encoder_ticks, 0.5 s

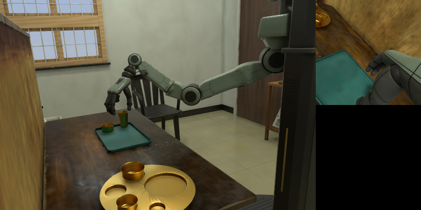R joints -52 61 66 31 -102 -42, 433 639 858, -1 0 -100, -30 95 0, 76, tips 19 8 149, 31 104 150, 8 104 150, -13 48 79. Torso joints 364. Base. Camera -744 913 1185, 90 -36 -25, -39 -92 -5
1455,2738,2802,2398,885,1570,76,19,8,149,31,104,150,8,104,150,-13,48,79,364,0,0,2048

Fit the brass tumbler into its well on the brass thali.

1545,2843,2581,2419,951,1447,76,20,8,149,31,104,150,8,104,150,-13,49,79,364,0,0,2048
